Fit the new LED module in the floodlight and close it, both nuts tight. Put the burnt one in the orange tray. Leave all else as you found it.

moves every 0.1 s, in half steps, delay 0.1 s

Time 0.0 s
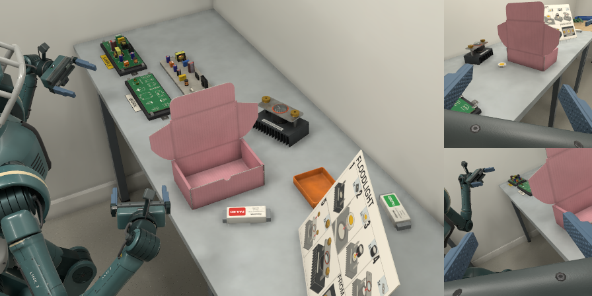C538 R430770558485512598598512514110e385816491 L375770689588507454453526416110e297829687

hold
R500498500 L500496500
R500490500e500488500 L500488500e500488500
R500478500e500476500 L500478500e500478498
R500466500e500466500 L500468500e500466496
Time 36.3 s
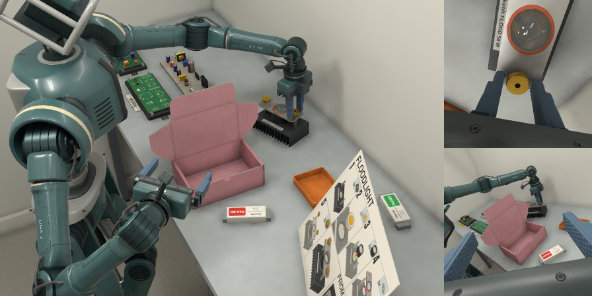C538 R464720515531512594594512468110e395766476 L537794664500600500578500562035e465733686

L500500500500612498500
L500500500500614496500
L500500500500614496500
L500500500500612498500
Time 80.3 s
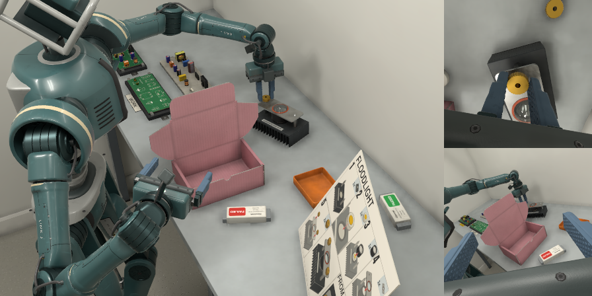C538 R465720516531512594594512468110e395766476 L516794685501600500597499526027e445732710

L500494498500434502500
L500498498500474500500
hold
hold
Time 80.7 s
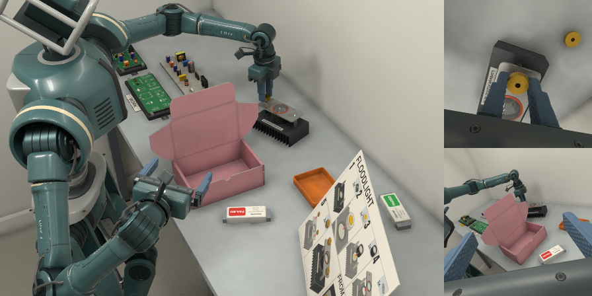C538 R464720515531512594594512468110e395766476 L516793685500600500564500577027e445732710

L500482502500510500500
L500466500500518500500
L500456500500524500500
L500458500500524500500
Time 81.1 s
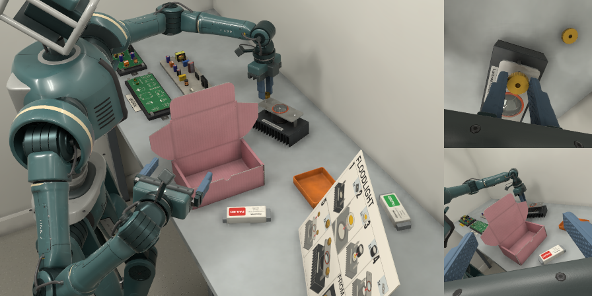C538 R465720515531512594594512468110e395766476 L516790685500600500569500573027e445731710

L500472500500516500500
hold
hold
hold
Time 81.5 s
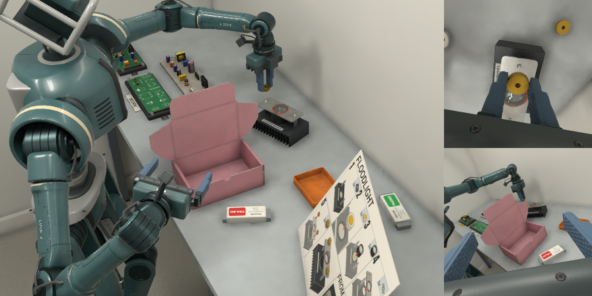C538 R465720515531512594594512468110e395766476 L516784685500600500577500564027e445729710

hold
L495490507500512500500
L487484513500528500500
L476500526500550498500
L468528537500570498500
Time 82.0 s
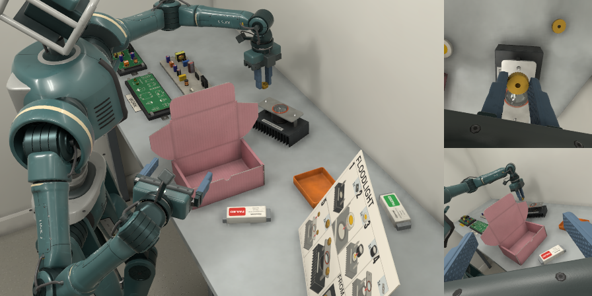C538 R465720515531512594594512468110e395766476 L515782686500600500583500556027e443728712

L462548542500584498500
L458556544500588500500
L458564544500590500500
L460568542500588498500
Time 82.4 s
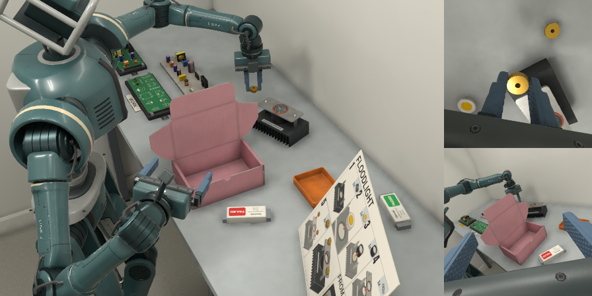C538 R464720515531512594594512468110e395766476 L506792696500600500600500494027e435728717

L462574542502586498500
L466578540502576498500
L476572526500552498500e492504503
L489556513500526498500
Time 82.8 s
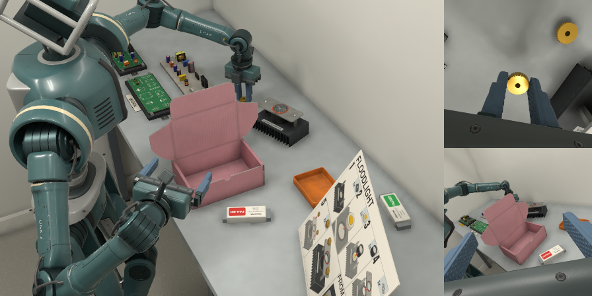C538 R464720515531512594594512468110e395766476 L498809704500600500580500440027e428729719

L498540502
L500530500
L500516500
hold
